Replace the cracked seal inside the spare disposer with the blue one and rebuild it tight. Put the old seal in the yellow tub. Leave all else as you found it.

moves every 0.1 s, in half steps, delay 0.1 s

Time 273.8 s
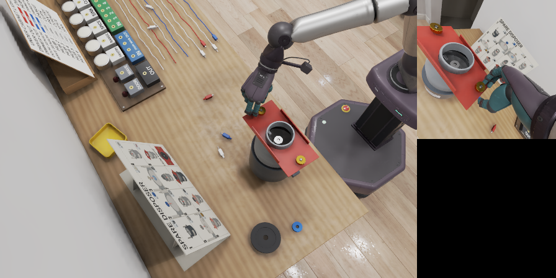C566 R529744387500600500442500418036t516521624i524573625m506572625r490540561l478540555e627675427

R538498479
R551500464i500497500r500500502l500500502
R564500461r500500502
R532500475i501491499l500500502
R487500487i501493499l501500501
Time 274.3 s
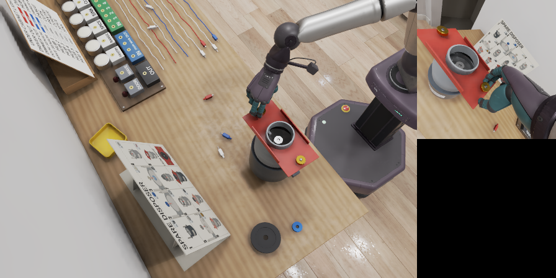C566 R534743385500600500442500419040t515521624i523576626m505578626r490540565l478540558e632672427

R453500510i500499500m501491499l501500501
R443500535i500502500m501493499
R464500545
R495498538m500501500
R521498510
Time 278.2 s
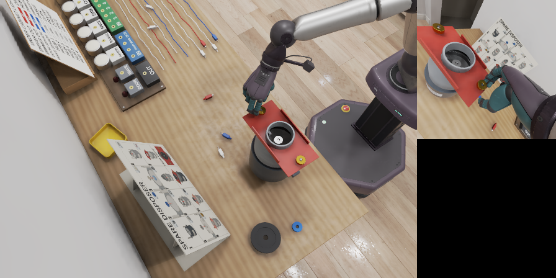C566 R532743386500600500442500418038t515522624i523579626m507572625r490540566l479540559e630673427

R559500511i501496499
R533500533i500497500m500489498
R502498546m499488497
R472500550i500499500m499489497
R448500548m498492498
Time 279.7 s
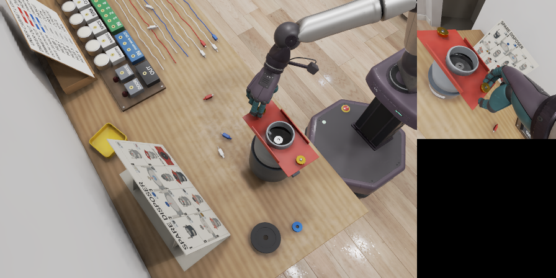C566 R534743385500600500442500418040t515522624i523576626m505577626r490540566l479540559e632672427

R531500533i500498500m501489498
R502500548m500488498
R471500552m500489498
R448500548m499493499
R433502536
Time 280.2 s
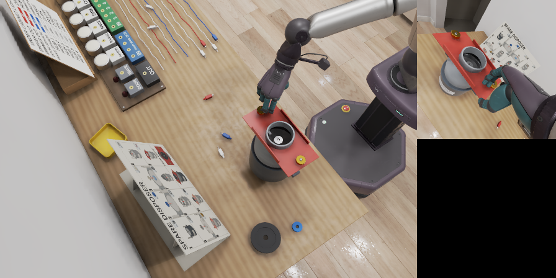C566 R541742389500600500443500418034t515522624i524572626m508569624r490540566l479540559e637670429

R436504514m499502501
R449504491i500507501m499504501
R472502471i500509501m500505501
R504500458i501508501
R526496454m500502500
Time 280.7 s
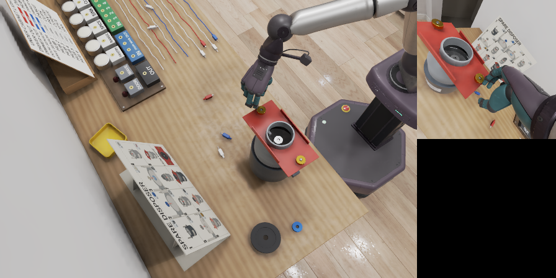C566 R529743391501600500443500418034t515522624i523572625m506570625r490540566l479540559e628674429

R526496456i501501500
R513498461
R502498476i500497499
Ri500497500
hold
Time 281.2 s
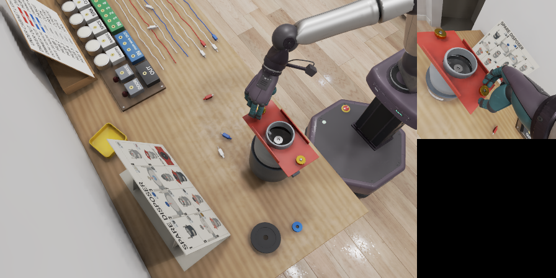C566 R532743383500600500442500418036t515522624i524574625m506572625r490540566l479540559e629674426

hold
hold
R486500523
R474500542
R482500549
R503500536
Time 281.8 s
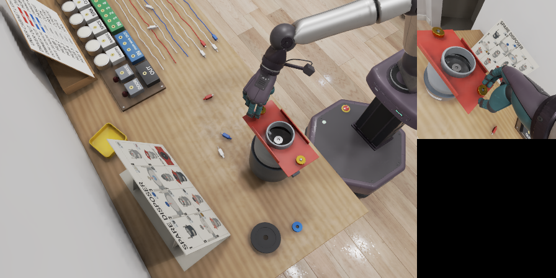C566 R530743385500600500443500418035t515522624i524572626m506572625r490540566l479540559e627674427

R526500504
R540498477
R555500465
R559498465i500493499
R524498476i500491498
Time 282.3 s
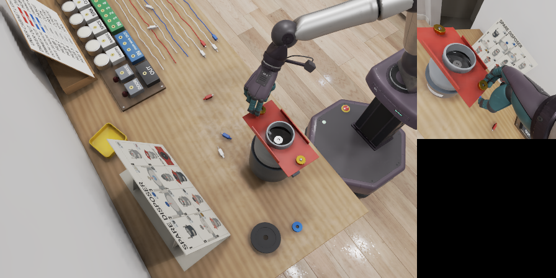C566 R532743386500600500442500419039t515522624i524579626m506573625r490540566l479540559e631673428

R479500488i500494499m501493499e473516486
R449500514i500500501m501491498
R445500537m500493498
R470500544i500502500m500498499
R499498534m500501500
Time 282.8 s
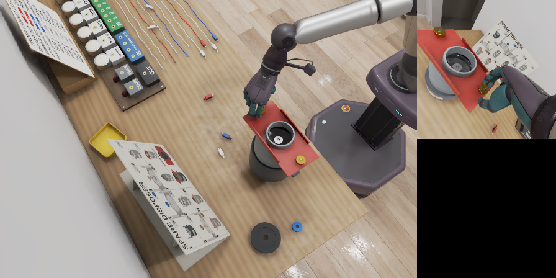C566 R530743385500600500442501418034t515522624i524571626m506570625r490540566l479540559e628674426

R524498502m500502501
R540498477m500502501
R555500465
R561500463i501494499
R524500476i500491499
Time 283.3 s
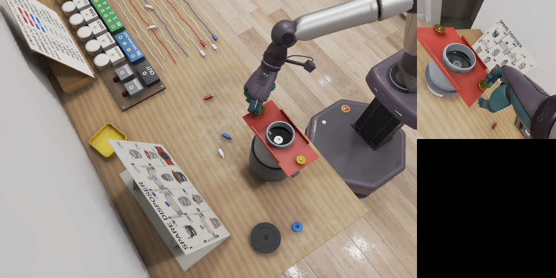C566 R532743386500600500442500419039t515522624i523578626m506573625r490540566l479540559e631673427

R479500488m501493499
R446500515i500500501m500492498
R445500537m500494498
R472500544i500502500m500499499
R501498532m500501500
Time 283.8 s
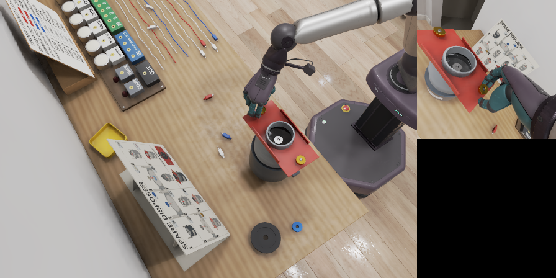C566 R530743385500600500442501418034t515522624i524572626m506571625r490540566l479540559e628674426

R526498504m500502501
R538498477
R553498465
R561498463i501493500
R524498476i501491499
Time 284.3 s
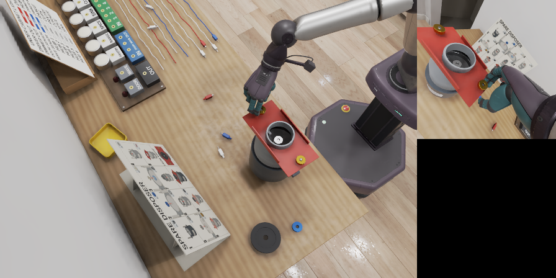C566 R532743386500600500442500419039t515522624i523579626m506573625r490540566l479540559e631673427

R479500490m500493498
R444502517i500501500m500492498
R442502539m500494498
R470500544m500499500
R501498532m500501501
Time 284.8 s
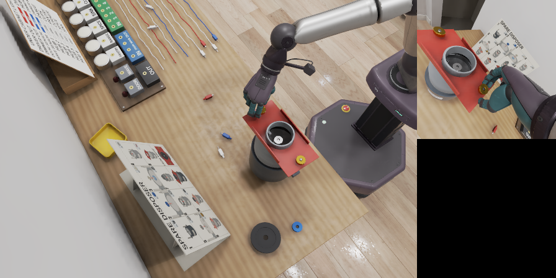C566 R530743385500600500442501418034t515522624i524572625m507571624r490540566l479540559e628674427

R526498502m500502501
R540498475
R555498463
R559498467i501493499
R520498480i500493499
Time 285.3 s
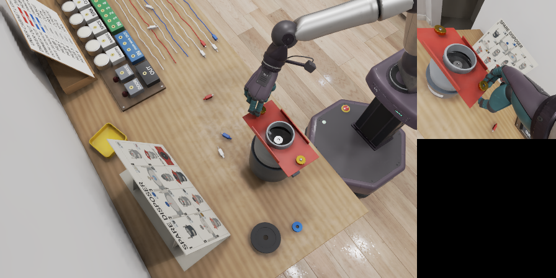C566 R533743386500600500442500418039t515522624i524578626m506574626r490540566l479540559e631673427

R477500488i500498500m500493499
R460502495m499492498
Ri500501500m499494498
Rm500499500
Rm500502501
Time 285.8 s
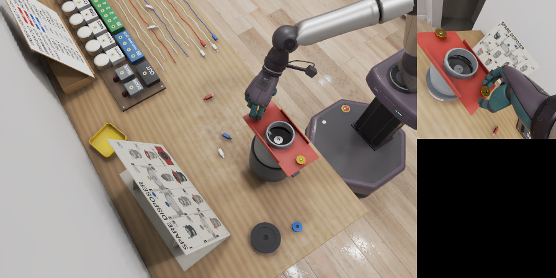C566 R532743383500600500442501418034t515522624i524572625m506571624r490540566l479540559e629674426

hold
hold
Rt500505500i500496500m500495500
hold
Ri500496500m500495500
Rt500504500i500496500m500495500
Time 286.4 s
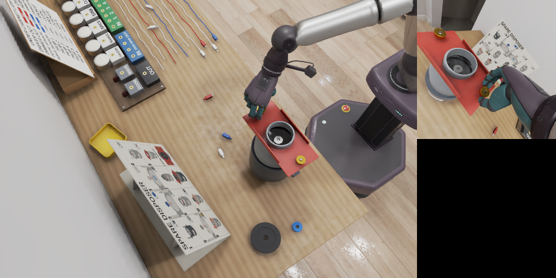C566 R531743383500600500442500418028t515525624i524569625m506568625r490540566l479540559e629674426

Rt500504500i500496500m500495500
Rt500504500i500496500m500495500
Rt500499500i500496500m500500499
Rt500505499i499499500m500497499
Rt501513496i499496498m500494497r500500497l500500498
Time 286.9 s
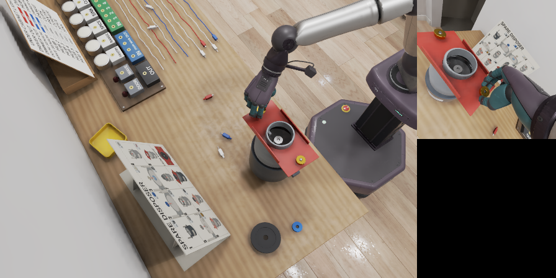C566 R531743383500600500442500418022t515527625i524564625m506564626r490540566l479540559e629674426

Rt501516495i499495498m500493497
Rt501514496r500500497l501500497
R500496500i499494499m500493498r500500497
R500492500r500500497l501501498
Rr500500497l500500498
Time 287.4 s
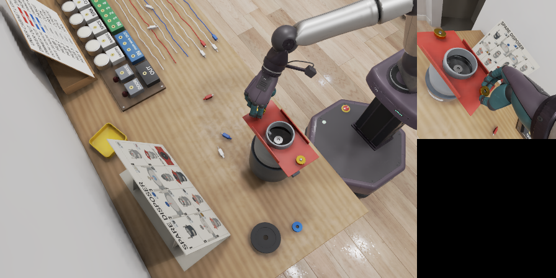C566 R531743383500600500442500418020t515529624i524565625m506563625r490540562l479540556e629674426

R502492500
Ri499494498r500500497l500500498
hold
hold
Rr500501498l500501498
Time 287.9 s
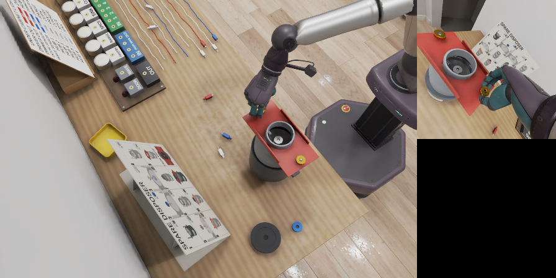C566 R531742383500600500442500418019t515529624i524564625m506563626r490540558l479540553e629674426

hold
hold
R502488500r499502499l500501499
R502478502
R502464504
R499456512
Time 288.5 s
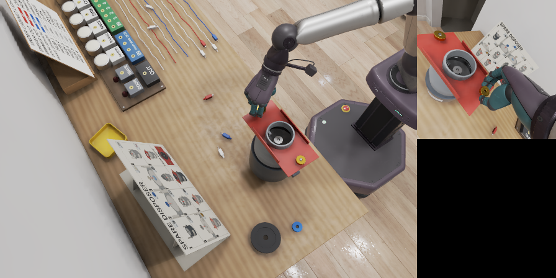C566 R531740383500600500443500418019t515529624i524564625m506563626r490542556l478542551e629673426

R497462532500502500500
R493476556500504500500t501515496i499493498m500492497
R492498574t501517495
R491518578498504500500
R492546566500506500500
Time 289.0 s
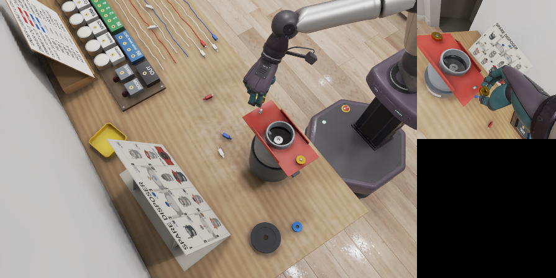C566 R530735390500600500441500419019t515529624i524564625m507563626r490543556l478542550e630673428

R494572550500506500500m499491496
R497600532500508500500
R498620522500508500500
R501634514500510500500
R501642510500510500500e460524500
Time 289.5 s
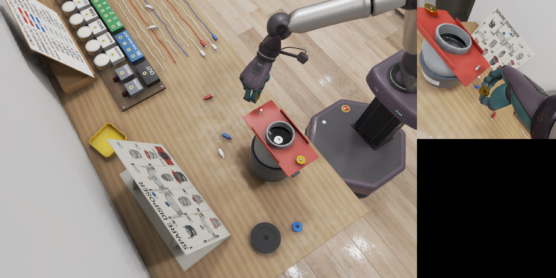C566 R529750400500600500438500422019t515529624i524564625m506563625r490543556l478542550e627674431

R503644506500510500500
R503644506500508500500
R501638506502508500500
R501628506500506502500
R502608504500506502500
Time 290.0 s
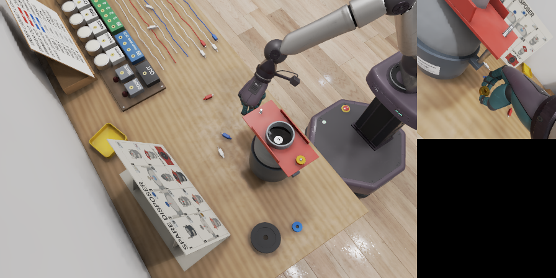C566 R528780401501600500433501426019t515529624i524564625m506563625r490543556l478542550e618681433

R504586502
R502560500
R502540500
hold
R502508500
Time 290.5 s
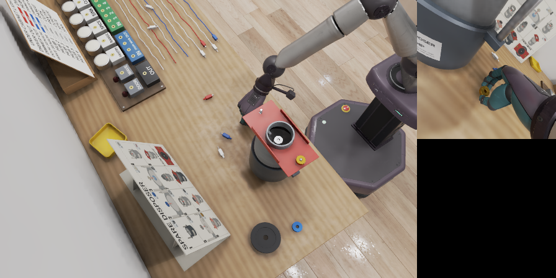C566 R528798402500600500431500428019t515529624i524564625m506563625r490543556l478542550e610688436

hold
hold
hold
Rt500508498i499496499m500496499
R502496500t501500500i500499500m500499500
R502480500t500498500i500502500m500502500
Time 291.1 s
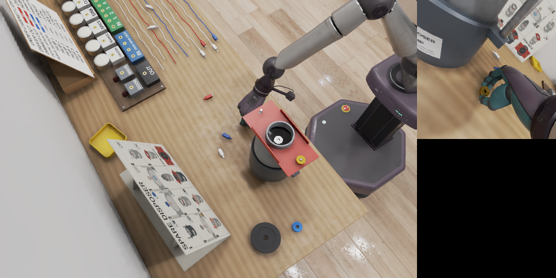C566 R528799402500600500431500428019t515529624i524564625m506563625r490543556l478542550e609688437

R504460504t500496500i500504500m500504500
R507438517500498500500t500494500i500508500m500509500r500499502l500499501
R511426533i500506500m500508500r501497503l501498505
R515416558t500497500m500505500r500498506l500499504
R518412574500502500500r500499504l501498504
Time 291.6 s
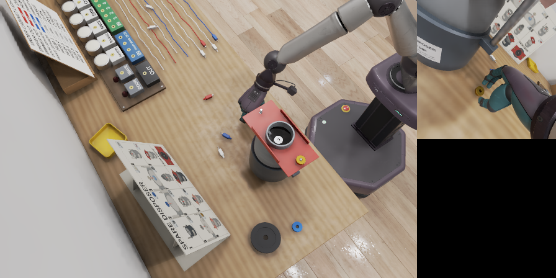C566 R529791404500600500431500427034t515522624i524572625m506571626r490541558l478541552e614684436

R518412574500508500500r500500503l500499504
R517414560500516500500r500500502l501499504
R513414529500522498500r500500502
R514412501500528500500r500500502
R514404473500534500500r500500502l500500501
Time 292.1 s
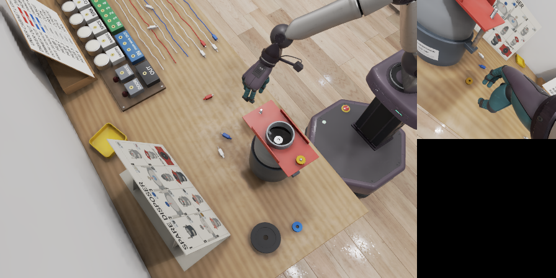C566 R532773416500600500426500432036t515521624i524572625m506573626r490540563l479539559e625676438

R518396455500542500500r500500502
R519392447500546500500
R521392446500548500500
R519398449500550500500
R519404449500550500500
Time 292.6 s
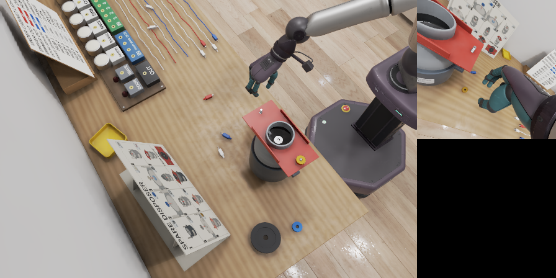C566 R535753408500600500410500456036t515521624i524572625m506573626r490540566l479539560e640668428

R519418447500548500500
R521434442500546500500
R524454430500546500500
R529470418500546500500
R532484408500548500500
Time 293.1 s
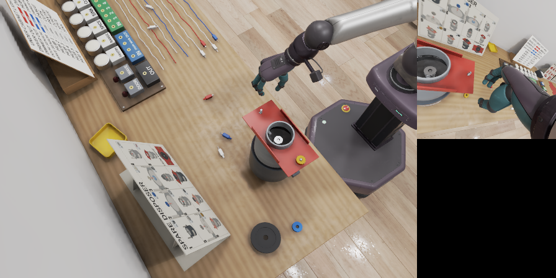C566 R539737396500600500401500488036t515521624i524572625m506573626r490540566l479539560e651666420

R532490404500550502500
R533492402500550502500
R535494403500550502500
R537494399500550500500e497522425
R537494395500550500500
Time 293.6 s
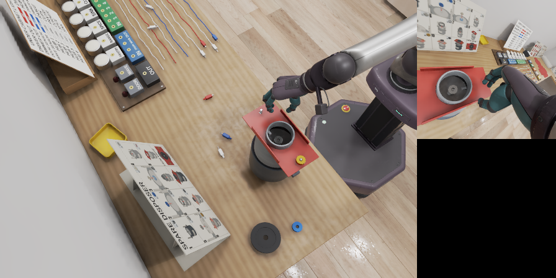C566 R546735377500600500402500522036t515521624i524572625m506573626r490540566l479539560e653667410

R538494387500550500500
R540494383500548500500
R540498385500546500500
R540504391500540500500
R534520411500532500500
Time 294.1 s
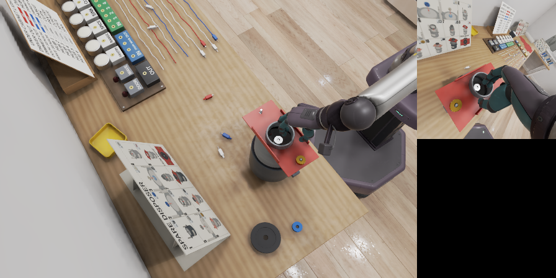C566 R553734354500600500416500554036t515521624i524572625m506573626r490540566l479539560e650675392

R524532436500524500500
R513540465
R507542485
R504538496498502498500
R502530500
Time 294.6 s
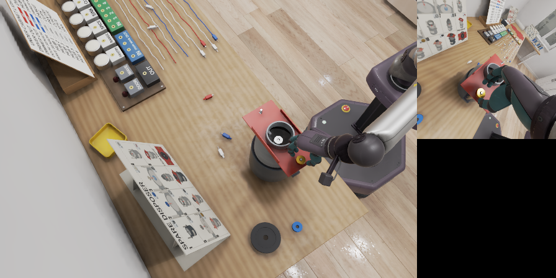C566 R558740340499600500426499567036t515521624i524572625m506573626r490540566l479539560e648682381

R500520502
R500508504
hold
hold
hold
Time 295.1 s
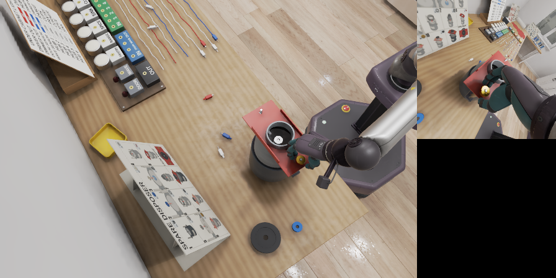C566 R558744340500600500426500568036t515521624i524572625m506573626r490540566l479539560e648683381

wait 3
R500498504
hold
hold
R500498504t500505500i500495500m501494500
R499498506
Ri500495500m500494499
Rt500504500i500495500m500494499
Ri500495500m500495500
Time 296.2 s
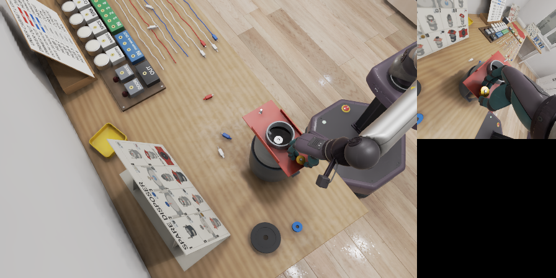C566 R558744340500600500426500568025t515526624i524567625m506566625r490540566l479539560e648683381

Rt500499500i500495500m500496500
Rt500501500i500499500m499500500
R500498502500496500500t501513497i499495498m500495498r500500499l500500499
R502498502500480500500t502525492i498490496m500490495r500500497l501500497
R500498502500462502500t502524492
R500498502500446502500t502522493i498490497m499490496r500500497l501501497
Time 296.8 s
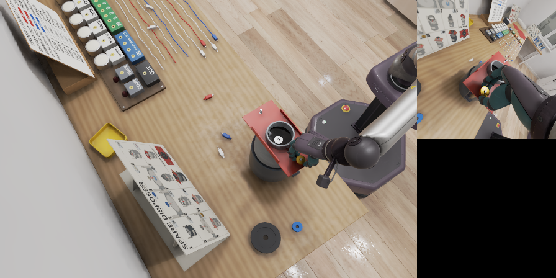C566 R558744340501600500424500565019t515528624i524563625m506563625r490540565l479539558e648682381

R500498502500440500500r500500497l501500497
R500498504500438500500r500500497l500500498
R500498504498438500500r500500497l500500498
R500498504498436500500
R500498504500436500500t500522493r500501498l500501498
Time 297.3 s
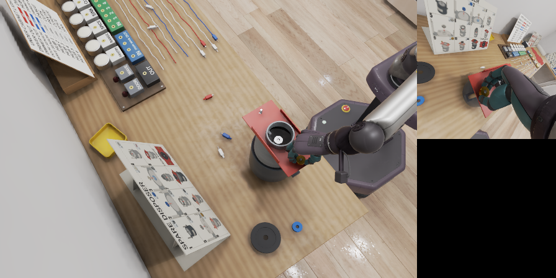C566 R558744340500600500405500530019t516528624i523563625m505562625r490540560l479539554e651675391

R500498504500436502500t500525491i499488496m500490496r500501498l500501498
R502498504500440502500t501528490i499487496m500489496
R502498504498458502500t501531488i498485495m500488495r499501499l500501499
Rt501530488l500501499
R500498504m500487494r500501499
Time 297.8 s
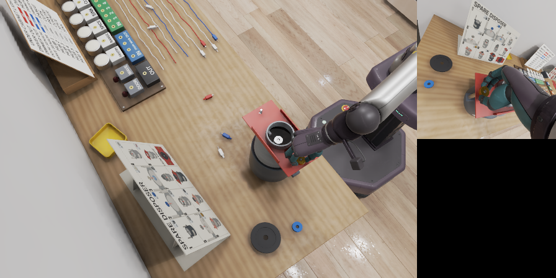C566 R558744340500600500401500488018t516529624i524562625m506562625r490541557l478541552e651670401

Rr500501499l500501499
hold
hold
Rt500515495i499492497m500493497
R500496504t500501500i500499500m500499500
Rt500498500i500502500m500502500
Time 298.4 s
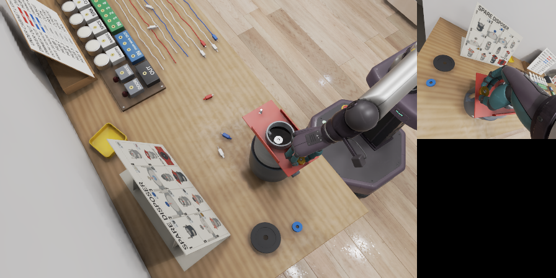C566 R558744340500600500401500485018t516529624i524563625m506562625r490542556l478542551e651670402

R501496506t500497500i500504500m500504500
R506498529t499493500i500509500m500510500r500499502l500499501
R512498549i499508500m500509500r500499506l501497503
R522500546t499497500i499505500r500500505l501497504
R526498524r500499503l501499506
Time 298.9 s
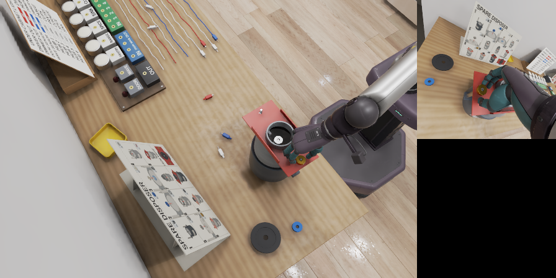C566 R558744344500600500401500485035t516521624i524571625m506571625r490541558l478541552e652669405

R519500486r500500502
R510500459r500500502l500500503
R511500439i500498500r500500502l500500502
R518500435500498498500i501496500r500500502
R501500470i501493499r500500502
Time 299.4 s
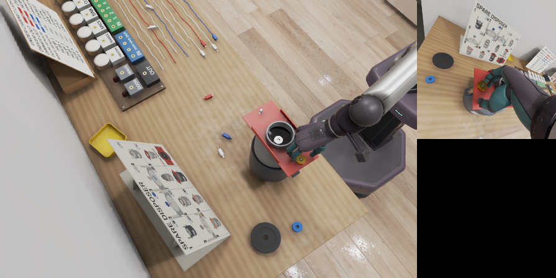C566 R561744342500600500401500485039t516521624i523577626m506573625r490541563l479539558e654669404

R481498508t499500500m501496499r500500502
R476500548i500499500m501493499
R488498567i500501500m501494499
R509498555i500502500m500498500
R522498528m500501500
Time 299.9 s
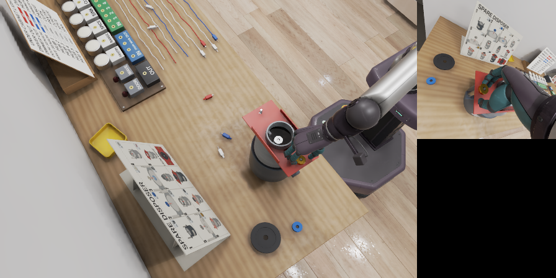C566 R559744343500600500401500484035t515521624i524572625m507571625r490541566l479539559e652669404

R517498487
R510500457
R511500439i500497500
R518500433
R501498470i500493500
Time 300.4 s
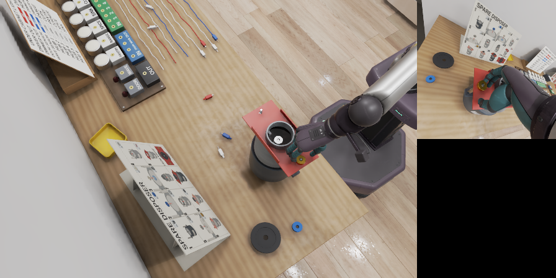C566 R561744342500600500401500485039t515521624i523577626m507572625r490541566l479539559e653669404

R478498504
R470500523i500499500m500493499
Ri500501500m500494499
Rm500498500
Ri500501500m500501500
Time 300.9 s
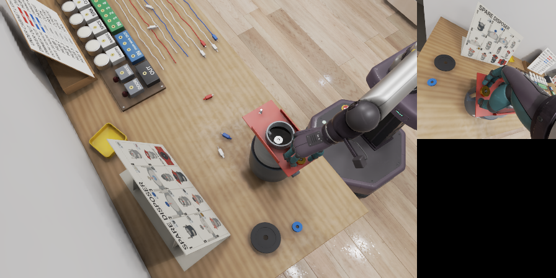C566 R558744340501600500401501485035t515521624i524571626m506571625r490541566l479539559e651670402

hold
hold
R511496507
R524494506
R533494489
R537496469
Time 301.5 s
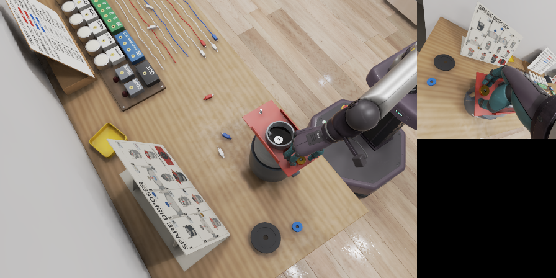C566 R559744341500600500401500485036t515521624i524572626m506572625r490541566l479539559e652670403

R541498463
R548500474
R546500502m500490499
R535500531m499486498
R515500558m498486497
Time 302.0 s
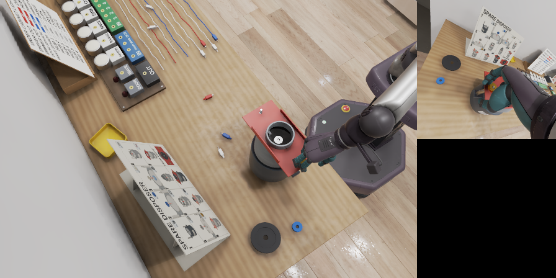C566 R567743335500600500401500484041t515521624i524572626m508581627r490541566l479539559e655669403

R494500574
R474500570
R463500555m500501501
R457502532i500506501m500504502
R457502504i500508501m500505501
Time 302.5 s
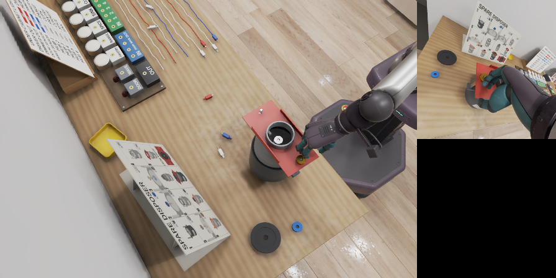C566 R566743347500600500401500484030t515521624i523566624m506567624r490541566l479539559e658667410

R472502471i500506501
R488498451i500501500
R509498439
R528498436
R541498449i501495499
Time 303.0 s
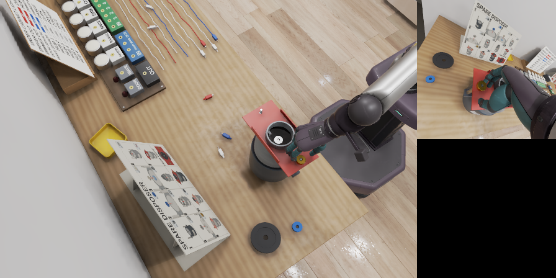C566 R560743343501600500401501485038t515521624i523577626m506572625r490541566l479539559e653669404

R549498468i501495499m501496500
R546500500i500498500m501490499
R535500531i500500501m500486498
R515500560m499486497
R494500574m499491498
